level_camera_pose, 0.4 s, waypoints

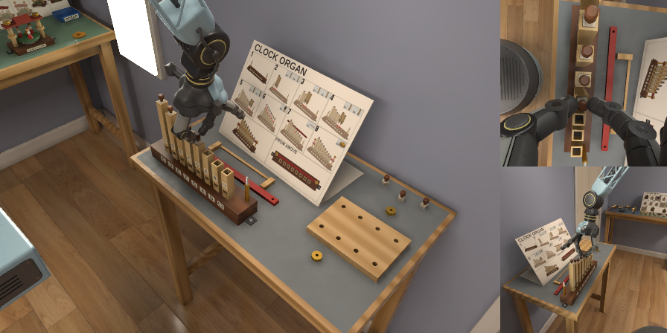R -129 606 777, -14 96 23, 70 -7 71, 11, tips 0 -19 176, 30 116 164, 0 14 178, -30 116 164. Camera 796, 0 68 73, 100 0 0
R468652444486596523570493571011t500500500i500500500m500500500r500500500

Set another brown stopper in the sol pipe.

R468653444486596523570493571000t500503500i500503497m500497498
